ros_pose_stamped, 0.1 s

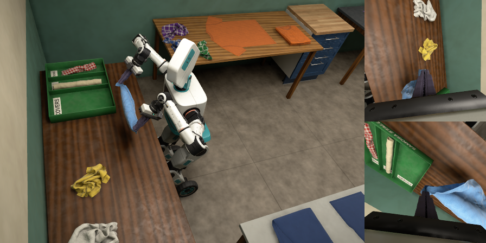R 423 -177 332, 59 -1 -80, -34 90 -26, 1. L 425 232 334, 59 0 -81, 81 -1 59, 2. Base. Camera 686 1254 1606, -31 -59 -74, -93 34 12
right_pose: {position: {x: 0.4228, y: -0.1765, z: 0.3324}, orientation: {x: -0.208, y: 0.927, z: -0.071, w: 0.304}}
right_gripper: {position: 0.0012}
left_pose: {position: {x: 0.4253, y: 0.2315, z: 0.3342}, orientation: {x: 0.674, y: 0.669, z: 0.220, w: 0.220}}
left_gripper: {position: 0.0019}
base: {forward: 0.0000, left: 0.0000, turn_left: 0.000}

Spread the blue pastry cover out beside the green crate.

right_pose: {position: {x: 0.4019, y: -0.1704, z: 0.3169}, orientation: {x: -0.211, y: 0.938, z: -0.063, w: 0.269}}
right_gripper: {position: 0.0000}
left_pose: {position: {x: 0.4042, y: 0.2390, z: 0.3197}, orientation: {x: 0.682, y: 0.677, z: 0.195, w: 0.195}}
left_gripper: {position: 0.0000}
